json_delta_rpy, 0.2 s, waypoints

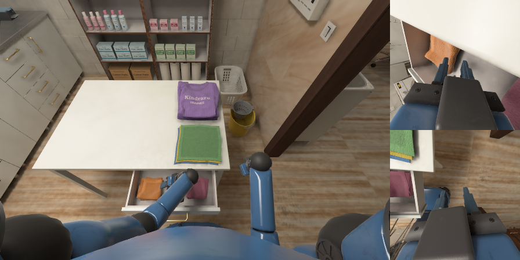R 399 -258 890, 23 -9 -97, 26 -96 15, 39. L 370 166 723, 0 66 -75, 0 -75 -66, 32. Base. Head 0 55. Camera 102 0 1662, 57 0 -82, 0 -100 0

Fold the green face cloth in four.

{"left": {"position": {"x": 0.2, "y": -9.6, "z": 8.2}, "rotation": {"roll": -2.4, "pitch": 0.0, "yaw": 0.0}}}
